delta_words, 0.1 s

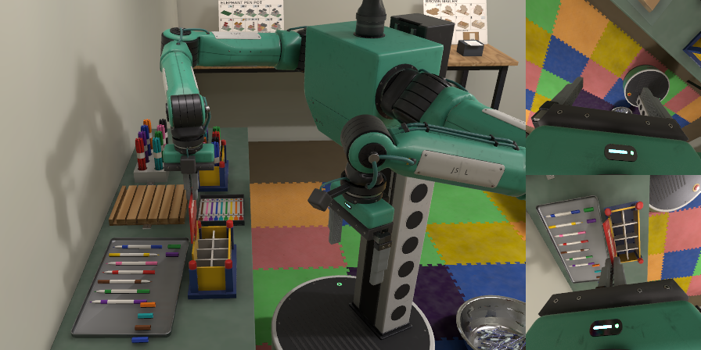R -166 613 1032, -1 100 0, 100 1 5, 3. L 156 530 689, 0 100 0, -44 0 90, 110. Base. Camera 850, 0 48 88, 100 0 0

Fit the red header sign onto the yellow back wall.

R down 11 away 1 tipaway 0 open 1 L right 0 B500500500
